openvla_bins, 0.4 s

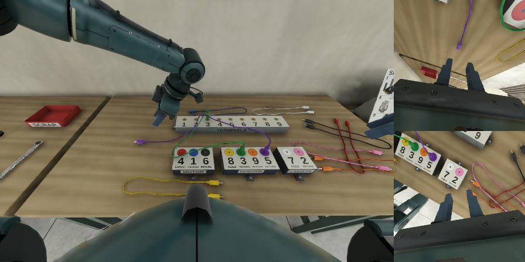R 415 -4 304, -24 46 85, 74 -48 47, 30. L -134 -42 443, -56 53 63, 6 79 -61, 30. Base. Head 0 46. Camera 429, 0 -70 -72

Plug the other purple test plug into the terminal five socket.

128 128 128 128 128 128 68 105 151 164 108 106 155 68 128 128 128 128 128
